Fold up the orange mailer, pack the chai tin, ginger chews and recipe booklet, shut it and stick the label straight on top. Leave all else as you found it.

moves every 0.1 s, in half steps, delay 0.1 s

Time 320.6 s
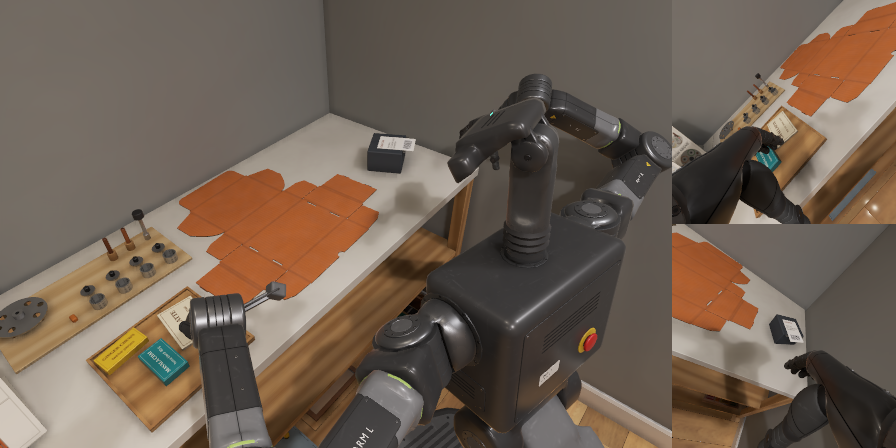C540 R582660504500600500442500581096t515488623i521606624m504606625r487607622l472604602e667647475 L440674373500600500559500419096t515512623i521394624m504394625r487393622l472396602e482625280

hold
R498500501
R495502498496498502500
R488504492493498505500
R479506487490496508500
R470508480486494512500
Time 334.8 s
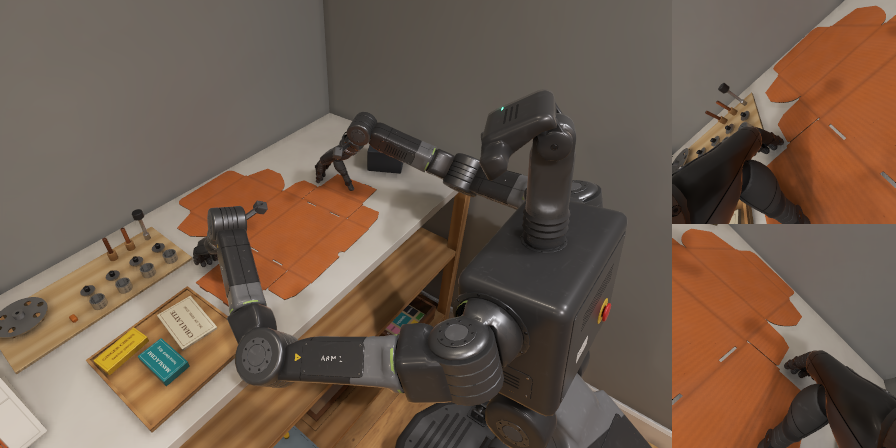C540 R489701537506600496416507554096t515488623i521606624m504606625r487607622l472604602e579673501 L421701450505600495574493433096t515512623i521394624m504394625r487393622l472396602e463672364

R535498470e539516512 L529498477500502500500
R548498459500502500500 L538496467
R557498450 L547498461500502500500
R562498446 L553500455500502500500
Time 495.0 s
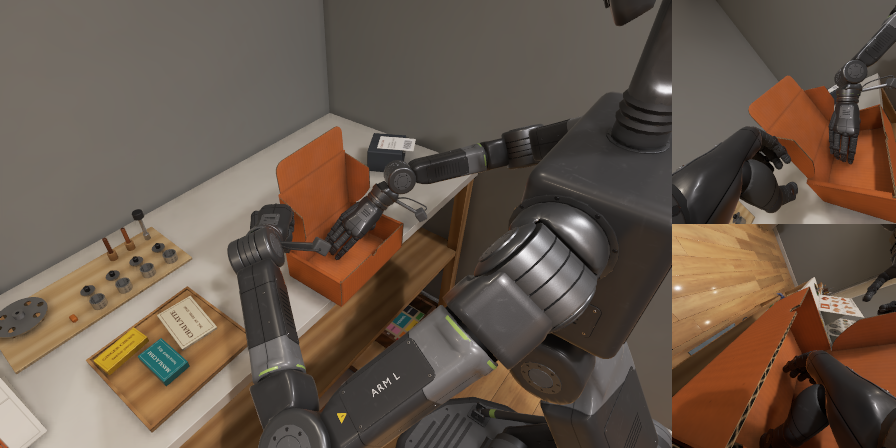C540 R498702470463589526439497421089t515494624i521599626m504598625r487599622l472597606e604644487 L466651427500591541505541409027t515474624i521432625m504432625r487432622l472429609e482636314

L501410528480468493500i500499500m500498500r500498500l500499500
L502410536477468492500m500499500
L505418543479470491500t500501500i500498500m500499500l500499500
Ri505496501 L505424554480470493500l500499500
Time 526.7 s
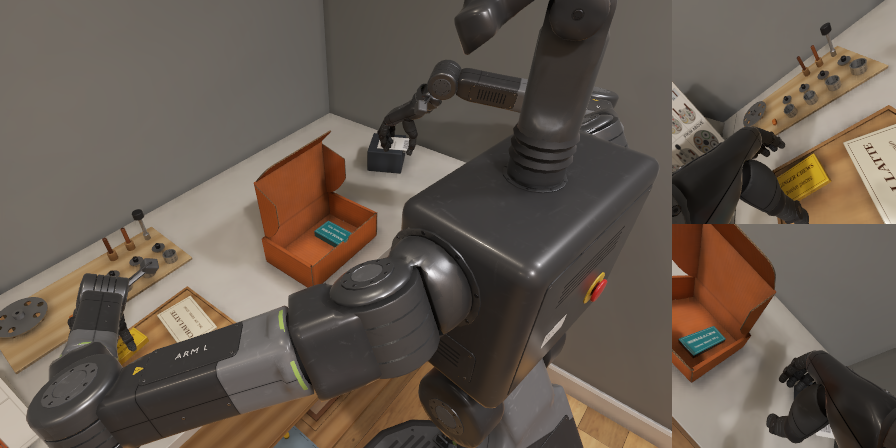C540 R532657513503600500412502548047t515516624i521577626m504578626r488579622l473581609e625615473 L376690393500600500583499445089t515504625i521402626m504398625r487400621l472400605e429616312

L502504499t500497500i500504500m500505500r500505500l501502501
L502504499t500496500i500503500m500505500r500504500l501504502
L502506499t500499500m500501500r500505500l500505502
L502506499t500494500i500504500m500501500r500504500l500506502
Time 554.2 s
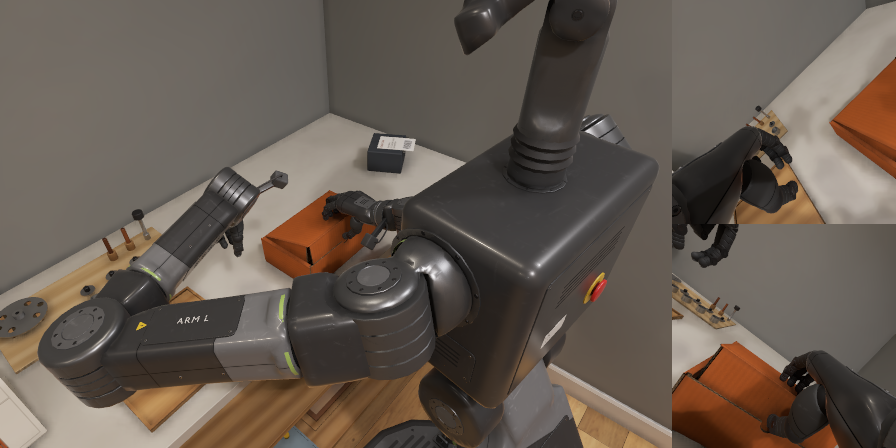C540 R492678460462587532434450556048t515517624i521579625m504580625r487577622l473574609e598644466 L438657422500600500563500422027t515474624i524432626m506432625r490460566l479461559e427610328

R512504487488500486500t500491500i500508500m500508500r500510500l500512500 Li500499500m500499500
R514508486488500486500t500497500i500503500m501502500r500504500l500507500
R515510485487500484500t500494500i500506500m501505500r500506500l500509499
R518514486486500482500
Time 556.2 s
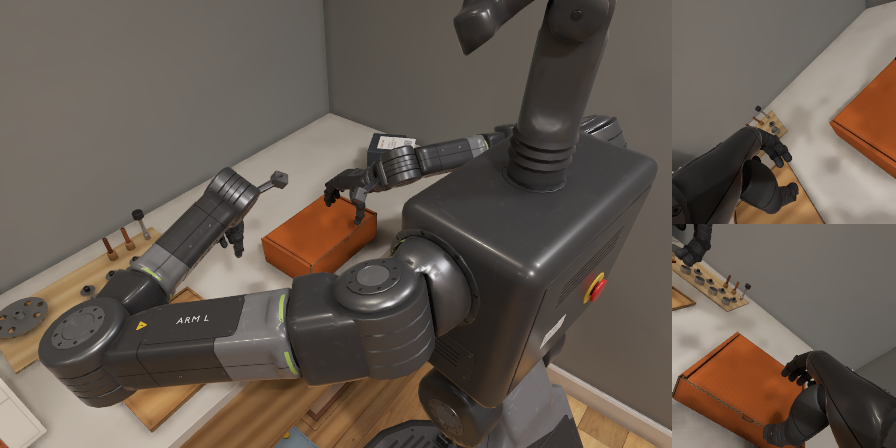C540 R496668462485598513426480564070t515504625i521589625m504589625r487590622l473589609e594633473 L438657422500600500563500422028t515475624i524431626m506431625r490460566l478461560e427610328

hold
hold
Ri500501500m500500501l500499501
Rt500496500i501505501m500503501r500493499
Rt500490500i502510500m501508501r500471490l502482502
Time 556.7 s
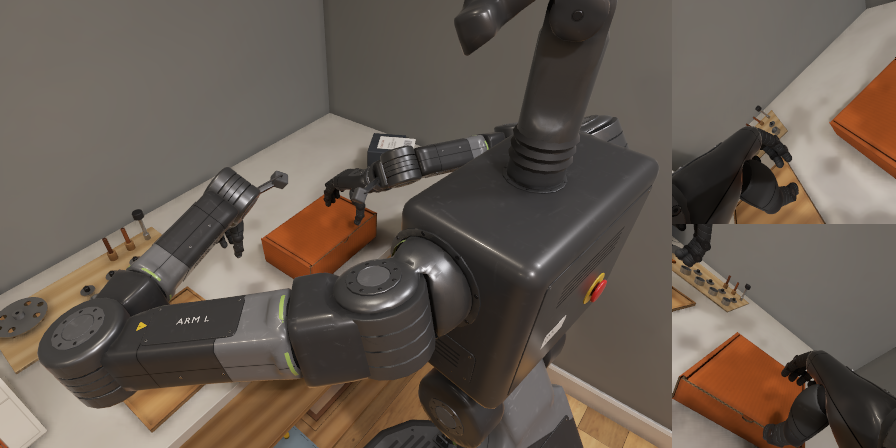C540 R496668462484598514426479564071t515504625i521590626m504590625r487590622l473589609e594633473 L438657422500600500563500422028t515475624i524431626m506431625r490460566l478461560e427610328

Rt500486499i502513499m501513500r502453467l506456488
Rt500488498i502508499m502513499r503461453l506453465 L502498499
Ri501506498r502484460l503473452
Ri501503499r501497478l500495465
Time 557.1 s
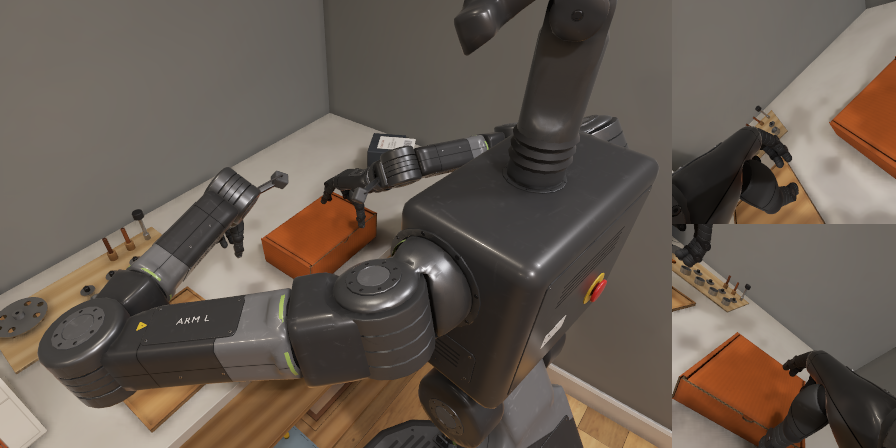C540 R496668462484598514426479564096t515489623i523603625m506604625r490540580l479539585e594633473 L438657422500600500563500422028t515475624i524431626m506431625r490460566l478461560e427610328

Rr500500493l500501487
Rr500500498l501500498
Rr500500498l501500498 B500499501
Rl501500498 B500491504
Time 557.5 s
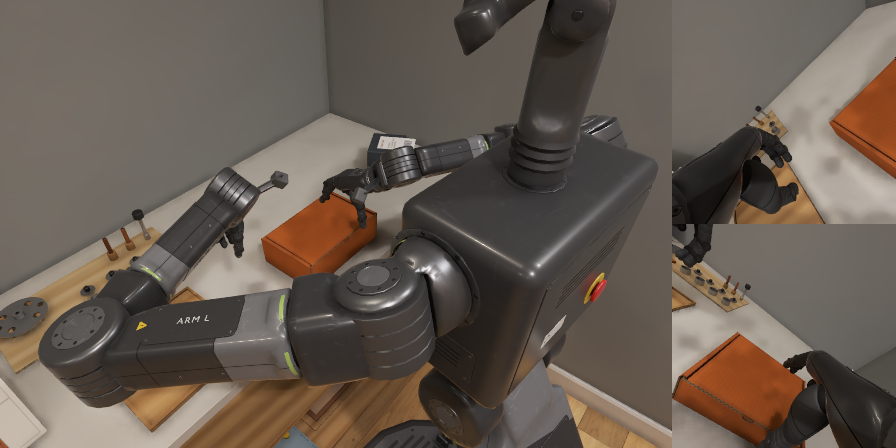C540 R496668462484598514426479564096t515487623i524606624m507606625r490540567l479538562e594633473 L438657422500600500563500422028t515475624i524431626m506431625r490460566l478461560e427610328

Rr500500499 B499478510
Rl500501499 B499464516
B499453521
B499446524
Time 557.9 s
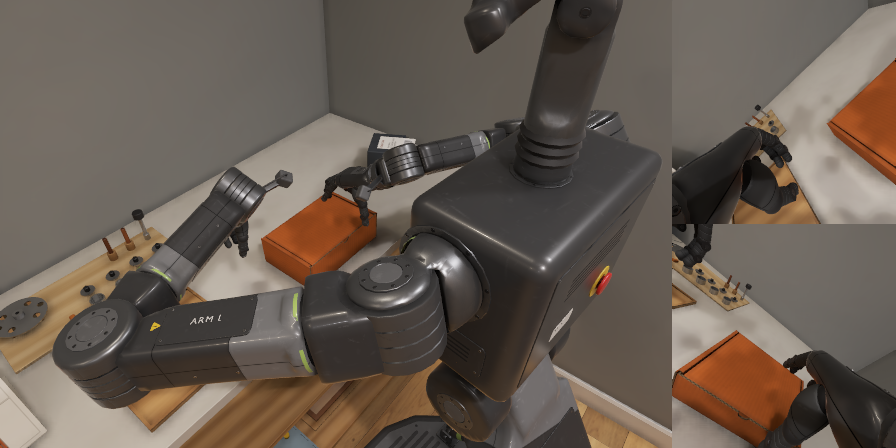C540 R500667466484598513424479561096t515487623i524606624m507606625r490540566l479539560e600633484 L444657424501600501565500424028t515475624i524431626m506431625r490460566l478461560e438610332

B499444525
B499445525
B500452522
B500463517
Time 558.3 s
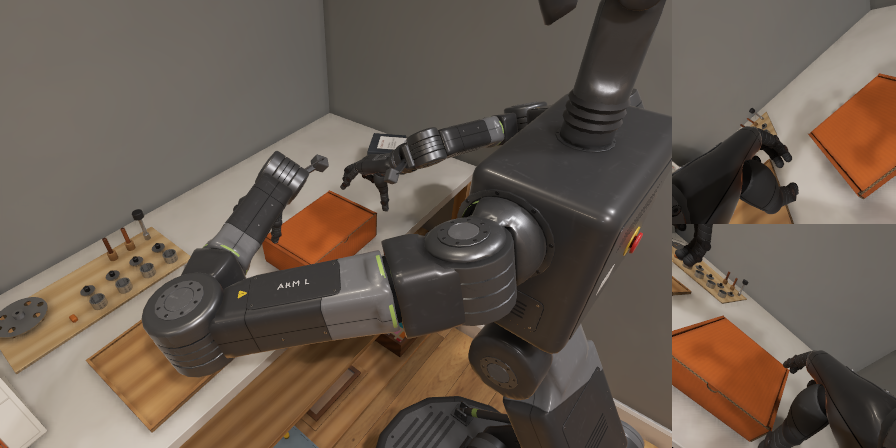C540 R511668479483598511420479556096t515487623i524606624m507606625r490540566l479539559e607633502 L459657433500600500571500429028t515475624i524431626m506431625r490460566l478461560e458610338

B500475511
B499490505
hold
hold
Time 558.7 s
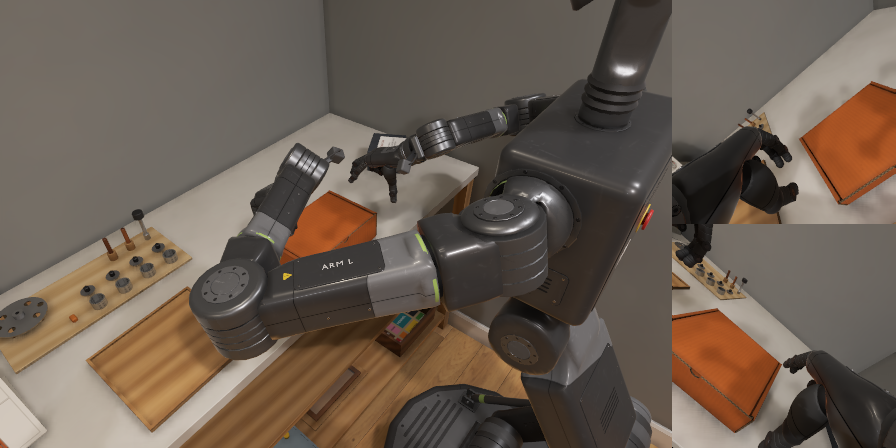C540 R514668484482598511418479553096t515487623i524606624m507606625r490540566l479539559e609634507 L463657436500600500573500431028t515475624i524431626m506431625r490460566l478461560e464610340

hold
hold
hold
hold
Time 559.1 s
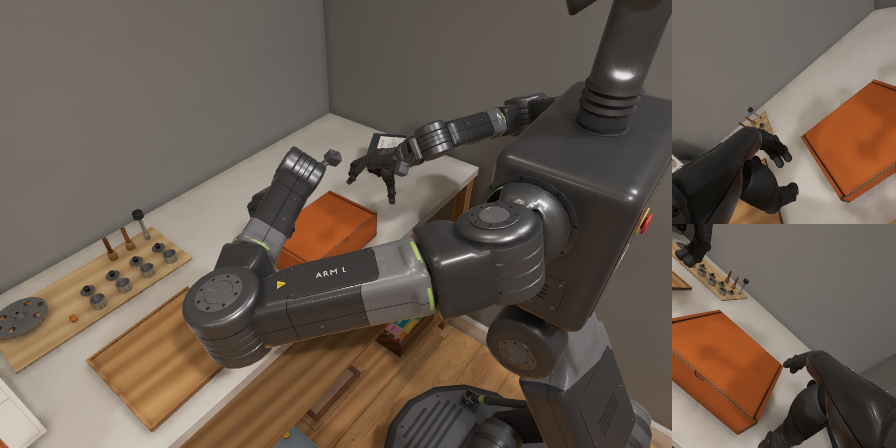C540 R513668483483598511418479554096t515487623i524606624m507606625r490540566l479539559e609633507 L462657435500600500573500431028t515475624i524431626m506431625r490460566l478461560e463610341

hold
hold
hold
hold
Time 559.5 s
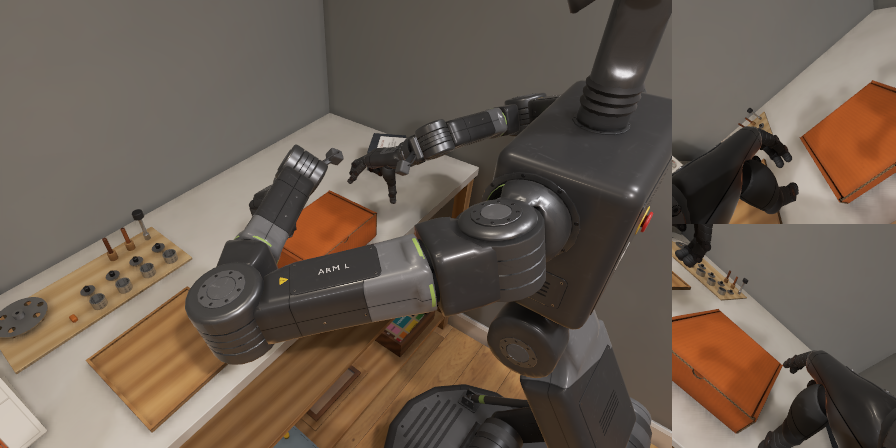C540 R514668483483598511418479554096t515487623i524606624m507606625r490540566l479539559e609633507 L463657435500600500573500431028t515475624i524431626m506431625r490460566l478461560e463610341

hold
hold
hold
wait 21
Re501512493
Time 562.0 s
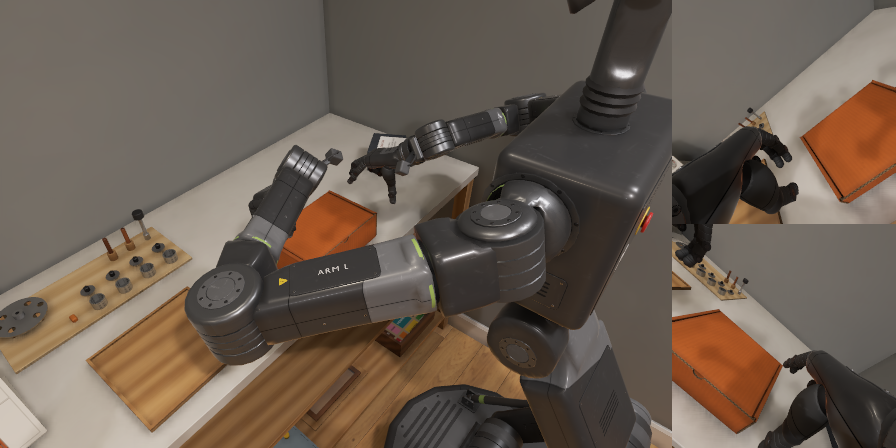C540 R514668483483598511418479554096t515487623i524606624m507606625r490540566l479539559e609633507 L462657435500600500573500431028t515475624i524431626m506431625r490460566l478461560e463610341

Re506540478
Re509562464
Re508568456
Re505568448
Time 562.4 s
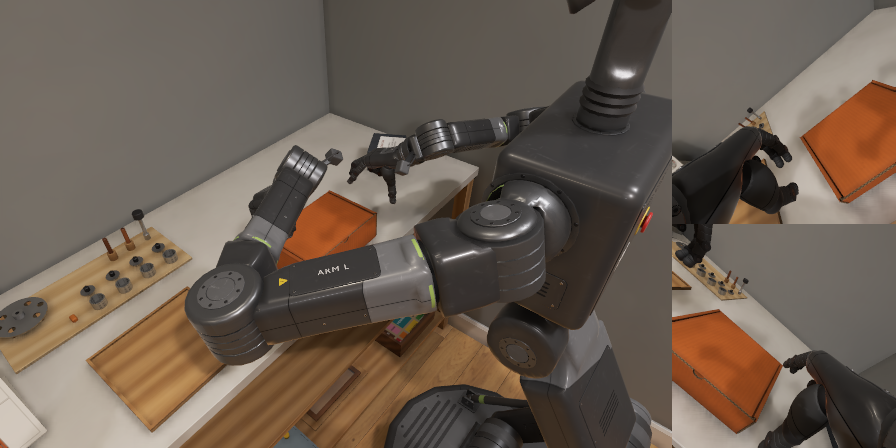C540 R514668483483598511418480553096t515487623i524606624m507606625r490540566l479539559e611644501 L463657435500600500573500431028t515475624i524431626m506431625r490460566l478461560e463610341

Re502568443
Re500566437
R503498501e496564432
Re492560428
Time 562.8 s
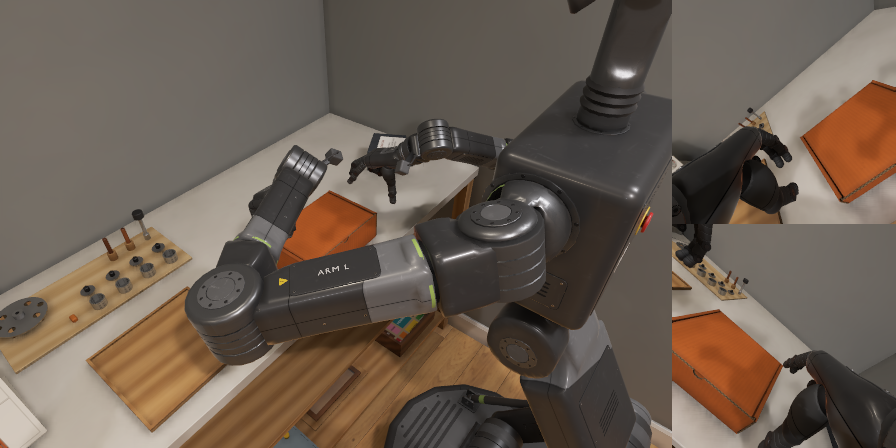C540 R514667483483598511418480553096t515487623i524606624m507606625r490540566l479539559e611658488 L462657435500600500573500431028t515475624i524431626m506431625r490460566l478461560e463610341

Re488556423
Re489542435
R502500499
hold
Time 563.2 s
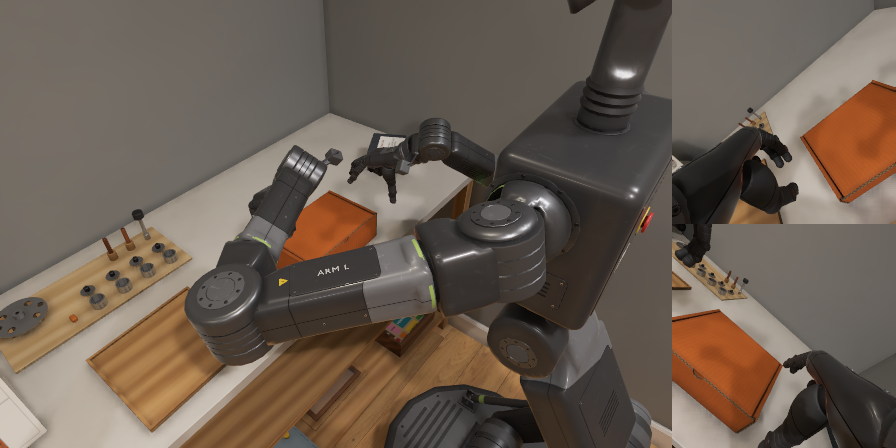C540 R514667483483598511418480553096t515487623i524606624m507606625r490540566l479539559e609666476 L462657435500600500573500431028t515475624i524431626m506431625r490460566l478461560e463610341

hold
hold
hold
hold
R512492523506502508500t500503501i500497501m500498500
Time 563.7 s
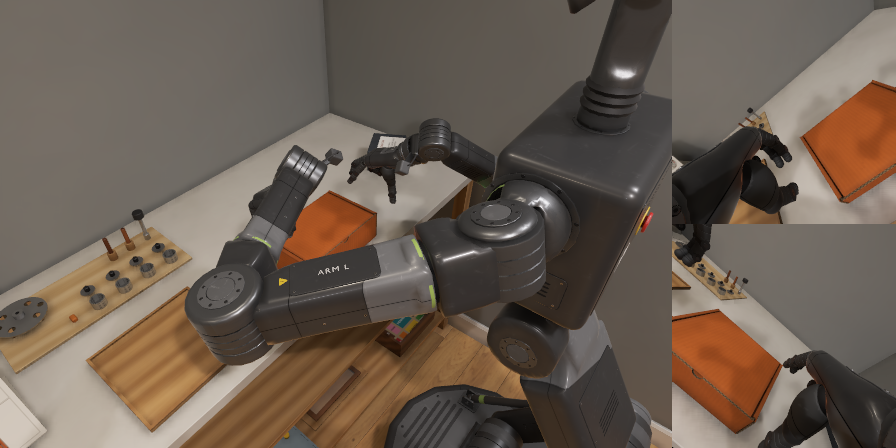C540 R514668483483598511418479553096t515487623i524606624m507606625r490540566l479539559e609666476 L462657435500600500573500431028t515475624i524431626m506431625r490460566l478461560e463610341

R522486547511502515500t500505501i500494501m500496500
R527486560511502517500t500508502i500496501m500498500
R529486559509502518500t500513503i499495502m500495501r500500498l500500499
R528486558509502518500t500503500i500497500m500495500r500501500l500499500
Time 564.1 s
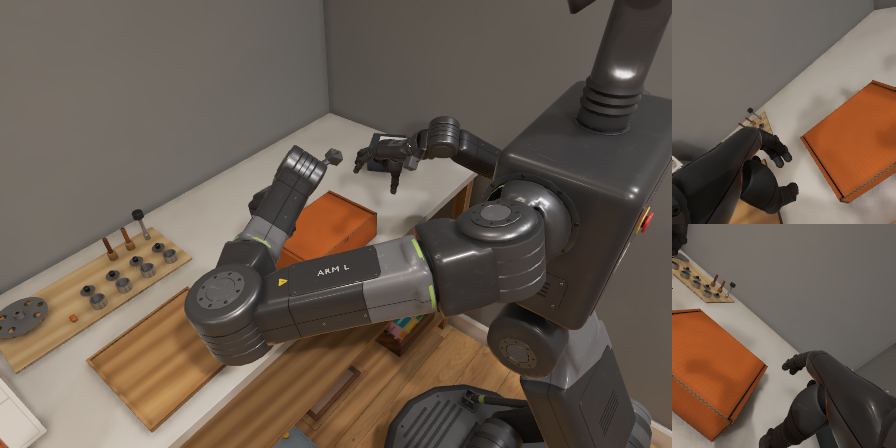C540 R518665494472594518422467553090t515496625i524601626m506602625r490540566l479539559e620665479 L463657435500600500573500431028t515475624i524431626m506431625r490460566l478461560e463610341

R530488557511502517500t500508501i500495501m500495501r500500499l500500499
R532490556511502515500t500496499i500501499m500499500r500500501l500500501
R534490555511502515500t500501499i500498499m500495500
R534492555512502514500
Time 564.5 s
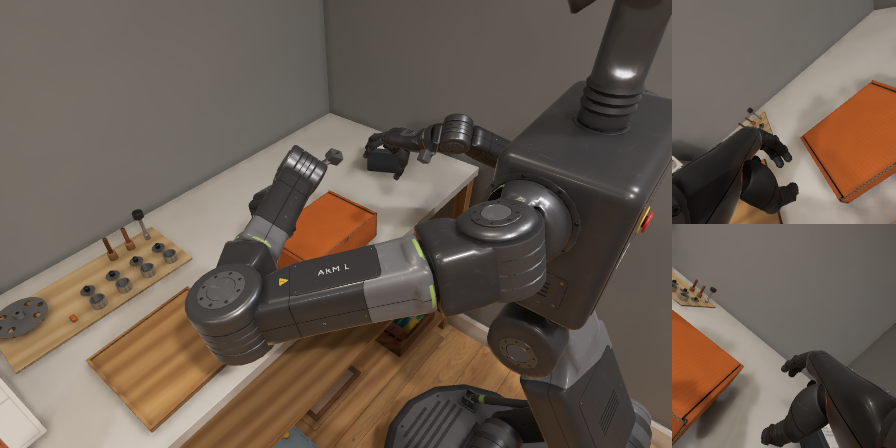C540 R523663505463590525426456551084t515499625i524598626m506598626r490540565l478539559e630663480 L463657435500600500573500431028t515475624i524431626m506431625r490460566l478461560e463610341

R535494555512504514500i500496500m500495500
R535496555512504513500t500504500i500494500m500496500
R535496555512502513500t500508501i500495501m500496500r500500499l501500499
R537498554512500513500t500502500i500499500m500498500r499500500l501500500
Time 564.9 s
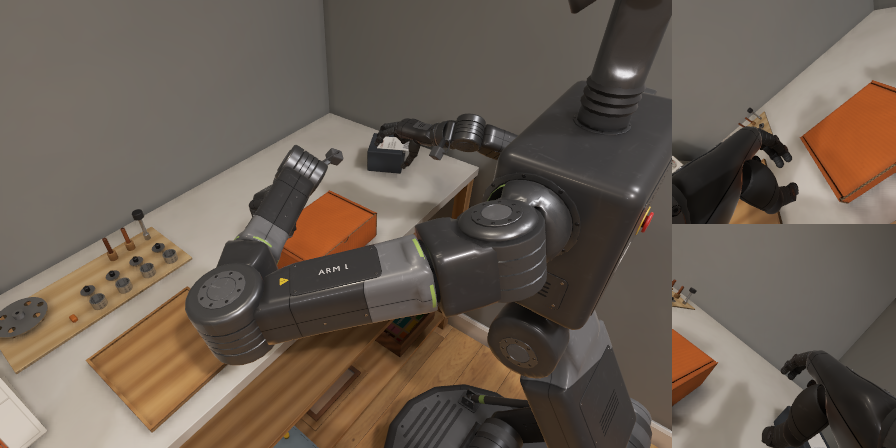C540 R530662519454582534433443547072t515504625i524591626m506591625r490540566l479539560e644659480 L463657435500600500573500431028t515475624i524431626m506431625r490460566l478461560e463610341

R536502550512500513500t500503500i500496500m500495500r500500501
R538504549512502513500t500502500i500497500m500495500r500500501
R538506549511502511500t500503500i500496500m500495500
R537508548513500510500t500503500i500496500m500495500
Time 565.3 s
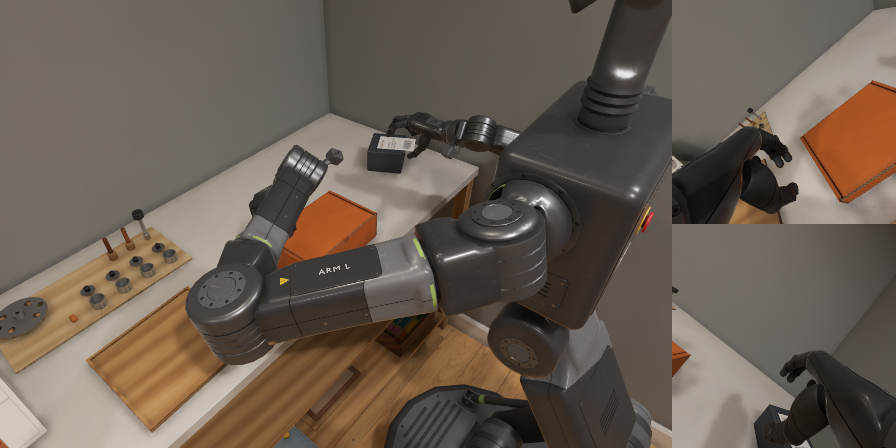C540 R538662530448575540438434543064t515507625i524587626m506585625r490540566l479539560e652656477 L463657435500600500573500431028t515475624i524431626m506431625r490460566l478461560e463610341

R539510547513498510500t500505500m500495500
R538512545513498510500t500503500i500496500m500495500
R537514543513498510500t500505500i500496500m500495500
R536518541512498508500i500496500m500496500
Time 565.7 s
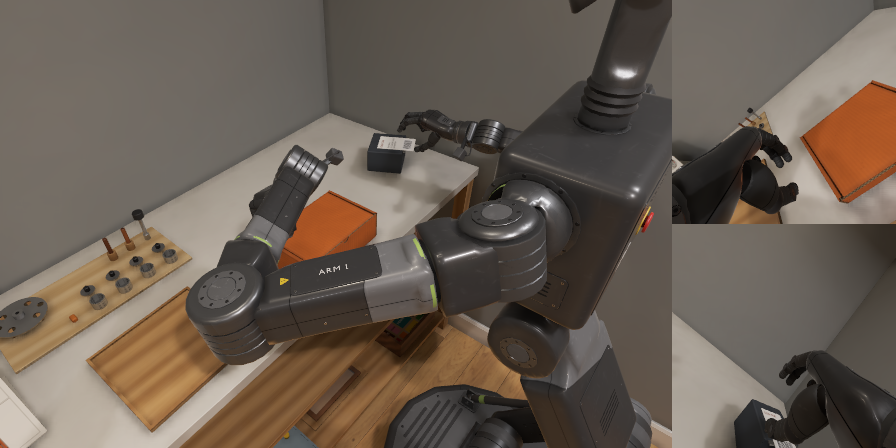C540 R546665540442567546443426535054t515511625i524582626m506579625r490540566l479539560e657655474 L463657435500600500573500431028t515475624i524431626m506431625r490460566l478461560e463610341

R536520539514496507500t500505500i500495500m500495500
R538522539514496507500i500495500m500496500
R537526537511496506500t500504500i500495500m500495500
R537528537511496506500t500504500i500494500m500496500
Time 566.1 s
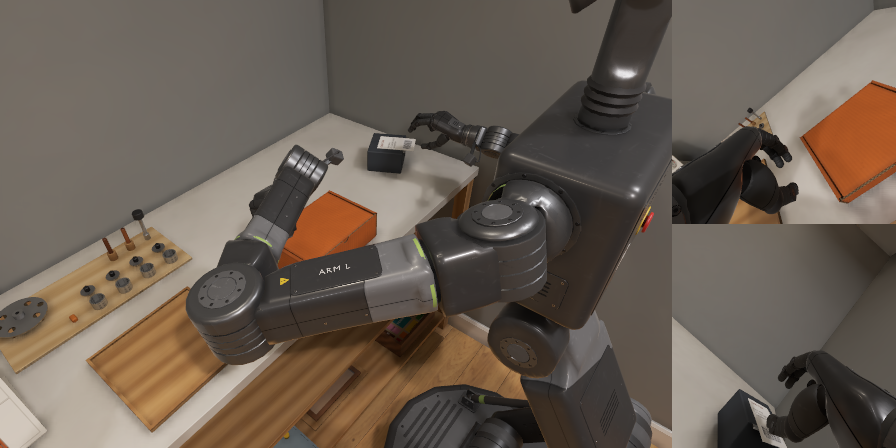C540 R553670548437560550446420527043t515516625i524576626m506573625r490540566l479539560e659655473 L463657435500600500573500431028t515475624i524431626m506431625r490460566l478461560e463610341

R536530535511494506500t500505500i500494500m500495500
R537532532510492504500t500505500i500494500
R537534532512492504500t500505500i500494500m500495500
R536538530512494504500t500505500i500495500
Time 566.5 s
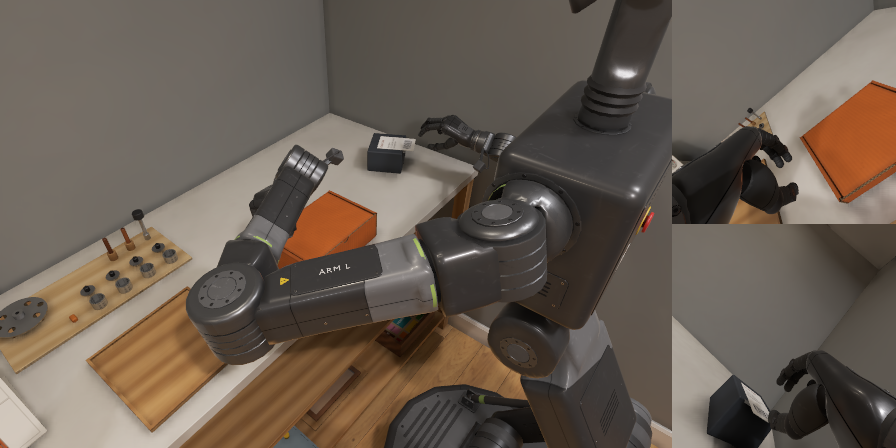C540 R561676556432553551448417517031t515522625i524568626m506568625r490540566l479539560e658654474 L463657435500600500573500431028t515475624i524431626m506431625r490460566l478461560e463610341

R531538528510494502500t500506500
R507532523t500506499i500496499m500497499r500500499
R484526519t501512497i499494498m500494498r500500497l500500498
R469522515500500500500t500501500i500501500m500501500r500500499l500500499
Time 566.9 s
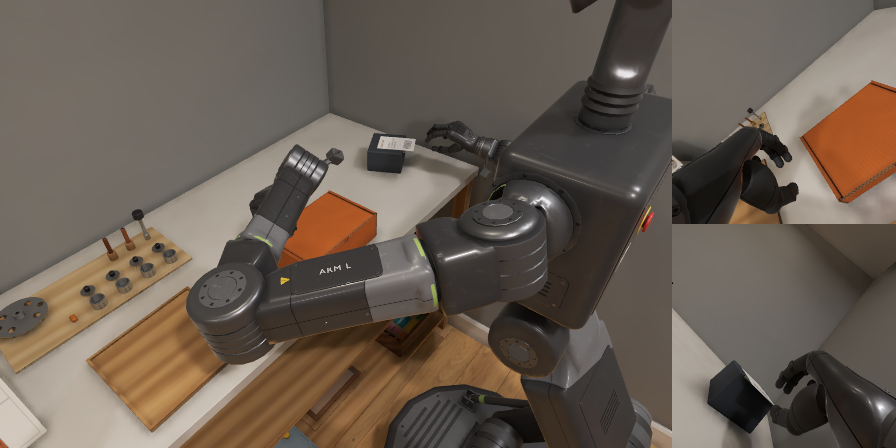C540 R563684561430550551448415512017t515531624i523563625m506563624r490540565l479539559e653656477 L463657435500600500573500431028t515475624i524431626m506431625r490460566l478461560e463610341

R469518513r500500501l500500501
R480510508i501503501m500503501l500500501
hold
R501498497
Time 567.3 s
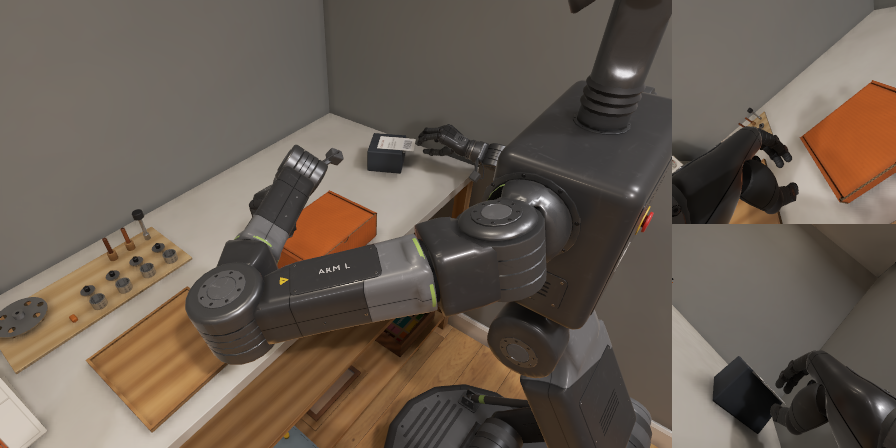C540 R559686563430550551449415512022t515529625i524565625m506565625r490540566l479539560e648657479 L463657435500600500573500431028t515475624i524431626m506431625r490460566l478461560e463610341

hold
R497498499
R485498506500498500500
R473498513500496500500
